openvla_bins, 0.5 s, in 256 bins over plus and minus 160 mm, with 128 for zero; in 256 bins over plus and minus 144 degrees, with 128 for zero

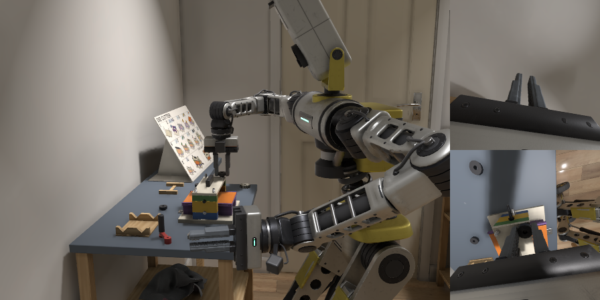R -10 75 1515, 2 98 21, 99 0 -11, 25. L -54 170 838, -99 5 -11, -2 -98 -21, 13. Base. Camera 511, -2 -98 -21

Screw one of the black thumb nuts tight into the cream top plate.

128 127 128 128 130 128 36 128 128 128 128 128 128 30 128 128 128
